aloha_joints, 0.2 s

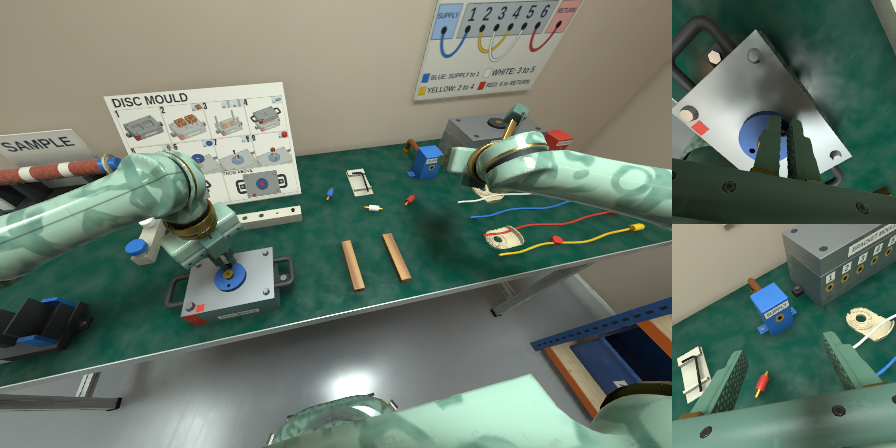R joints 77 75 -72 129 54 -93 -69, 553 -389 173, 76 -32 -56, -39 -92 -1, 77. L joints 84 40 -76 116 119 -120 -27, 452 156 85, 0 0 -100, 63 -78 0, 9. Torso joints 239. Base. Head -12 51. Camera 184 -16 487, 62 -13 -78, -21 -98 0
[1.460, 0.705, -1.329, 2.026, 2.074, -2.096, -0.474, 0.08, 1.351, 1.309, -1.260, 2.250, 0.939, -1.616, -1.201, 0.70, 0.239, 0.000, 0.000, 0.000, -0.208, 0.889]

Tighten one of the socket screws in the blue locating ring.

[1.411, 0.687, -1.270, 2.019, 2.088, -2.160, -0.890, 0.00, 1.351, 1.309, -1.260, 2.251, 0.940, -1.617, -1.201, 0.70, 0.239, 0.000, 0.000, 0.000, -0.207, 0.889]
